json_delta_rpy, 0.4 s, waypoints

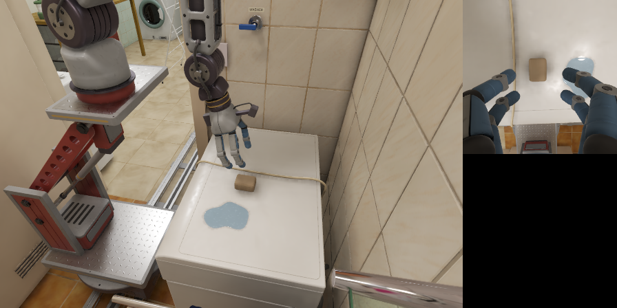R 578 -69 931, 30 -1 -95, -2 -100 0, 65, tips 18 -41 146, 18 40 147, -18 40 147, -18 -40 147. Camera 692 -636 1397, -18 76 -63, 98 21 -2

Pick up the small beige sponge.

{"arm": {"position": {"x": -7.3, "y": -1.2, "z": -5.4}, "rotation": {"roll": 0.0, "pitch": 0.2, "yaw": 0.0}, "thumb": {"thumb_x": 0.0, "thumb_y": 0.1, "thumb_z": 0.1}, "index": {"index_x": 0.0, "index_y": 0.5, "index_z": -0.1}, "middle": {"middle_x": 0.0, "middle_y": 0.5, "middle_z": -0.1}, "ring": {"ring_x": 0.0, "ring_y": -0.5, "ring_z": -0.1}}}
